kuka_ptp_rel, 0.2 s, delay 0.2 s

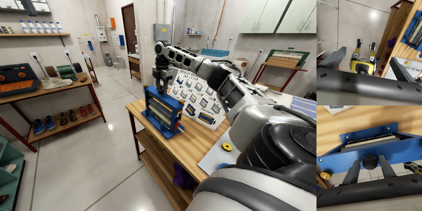R joints 91 56 -74 68 84 -105 103, 511 -419 233, 1 1 -100, -100 2 -1, 48. L joints 151 -5 -127 43 -22 113 -139, 403 16 531, 0 0 -100, 0 -100 0, 110. Torso joints 466. Base. Head -40 34. Camera 108 -57 497, 63 -53 -56, -64 -77 0

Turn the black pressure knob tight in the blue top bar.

R: PTP_REL {A1 0.10, A2 -0.16, A3 -0.24, A4 -0.50, A5 0.32, A6 -0.06, A7 -24.15}
L: PTP_REL {A1 0.03, A2 0.10, A3 0.00, A4 0.29, A5 0.00, A6 -0.18, A7 0.05}
